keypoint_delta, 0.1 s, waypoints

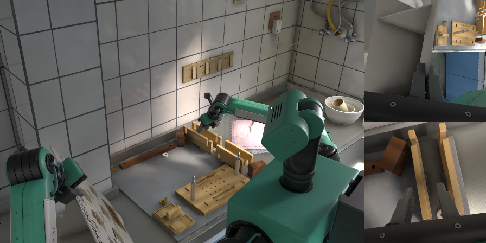R 107 938 1602, -34 85 41, 77 0 63, 36. L -245 617 744, 19 78 59, 76 -50 42, 3. Base. Camera 1048, 1 49 87, 100 -1 0

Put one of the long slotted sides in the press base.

R491509501 L499499500499503498506498502 B500500501
